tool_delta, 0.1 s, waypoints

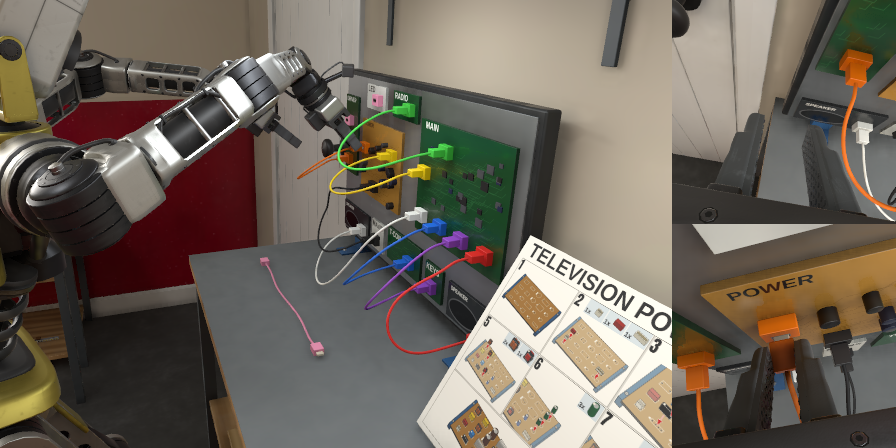R 40 242 1166, 60 77 23, 35 0 -94, 17. L -98 264 1289, 73 64 26, 34 0 -94, 30. Base. Camera 524, 1 35 94, 100 -1 0

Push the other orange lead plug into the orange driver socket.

R512504511500502500483 L500500502501499500500 B500500500
